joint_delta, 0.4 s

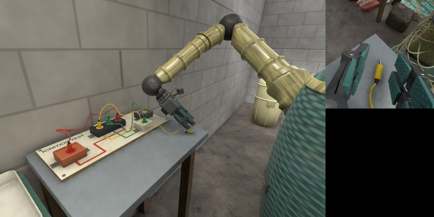R joints 137 38 35 120 -41 -97 30, 489 -263 899, -67 -26 -69, -36 93 0, 42. Torso joints 475. Camera 316 399 1221, 39 -85 -36, -91 -42 2

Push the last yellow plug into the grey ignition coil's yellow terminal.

R496499498503496507500500
